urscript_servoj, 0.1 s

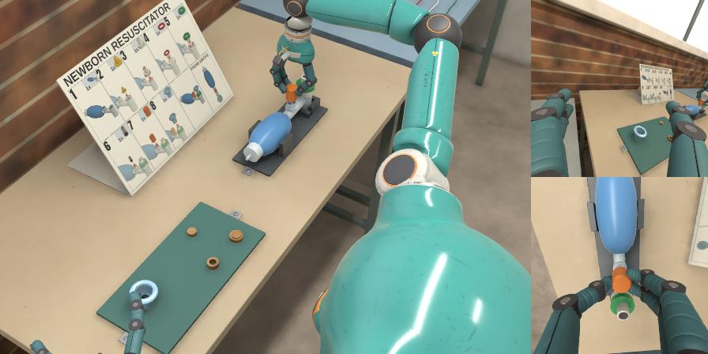R joints 84 116 -62 88 110 -85 9, 419 -586 940, 3 -1 -100, 98 -21 3, 16, tips 0 -16 145, 12 17 146, -12 18 146. L joints 14 72 31 143 -109 31 -63, 467 215 1073, 77 -64 -7, -62 -77 15, 126, tips 0 75 145, 12 -74 147, -12 -74 147. Torso joints 377. Base. Camera 52 631 1919, 24 -66 -71, -94 -34 1
servoj([1.4738, 2.0279, -1.0888, 1.5393, 1.9161, -1.4900, 0.1611]) # right
rq_move(222) # right
set_thumb([0.000, -0.016, 0.145]) # right
set_index([0.012, 0.017, 0.146]) # right
set_middle([-0.012, 0.018, 0.146]) # right
servoj([0.2479, 1.2512, 0.5360, 2.4905, -1.8980, 0.5350, -1.1058]) # left
rq_move(0) # left
set_thumb([0.000, 0.075, 0.145]) # left
set_index([0.012, -0.074, 0.147]) # left
set_middle([-0.012, -0.074, 0.147]) # left
set_torso([0.377])
set_base([0.000, 0.000, 0.0000])

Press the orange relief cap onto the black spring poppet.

servoj([1.4521, 2.0387, -1.1143, 1.5696, 1.9223, -1.4250, 0.1663]) # right
rq_move(251) # right
set_thumb([0.000, 0.017, 0.126]) # right
set_index([0.012, -0.011, 0.132]) # right
set_middle([-0.012, -0.010, 0.132]) # right
